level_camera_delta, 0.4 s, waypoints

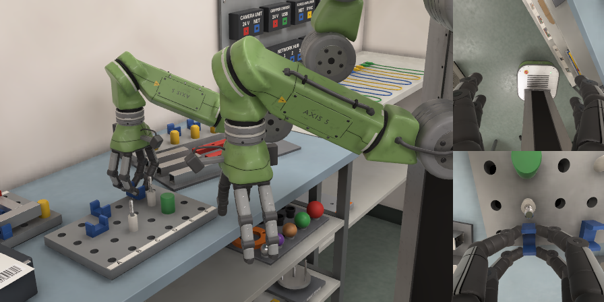R -213 552 1165, -1 100 -1, -63 -2 -78, 13, tips 18 -14 145, 18 15 146, -18 16 145, -18 -13 146. L 22 452 793, 0 100 0, -26 0 96, 126, tips 18 74 147, 18 -74 147, -18 -74 147, -18 74 147. Base. Camera 606, -1 38 93, 100 2 0

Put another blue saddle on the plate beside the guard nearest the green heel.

R500505500500500499488t500530483i500457471m500459473r500542471 L500500500500500500500 B500500500
